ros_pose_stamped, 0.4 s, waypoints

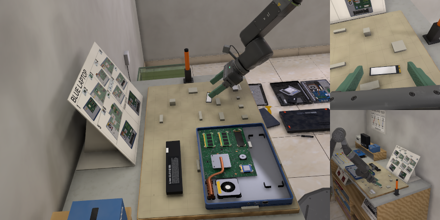R 621 70 59, 72 21 -66, 28 -96 0, 94. Base. Camera 226 1138 724, 42 -72 -55, -89 -44 -10
pose: {position: {x: 0.6205, y: 0.0703, z: 0.0595}, orientation: {x: -0.902, y: -0.128, z: -0.408, w: 0.060}}
gripper: {position: 0.0944}
base: {forward: 0.0000, left: 0.0000, turn_left: 0.000}

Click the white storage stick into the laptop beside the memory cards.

pose: {position: {x: 0.6323, y: 0.0758, z: 0.0338}, orientation: {x: -0.902, y: -0.128, z: -0.408, w: 0.060}}
base: {forward: -0.0001, left: 0.0001, turn_left: 0.000}
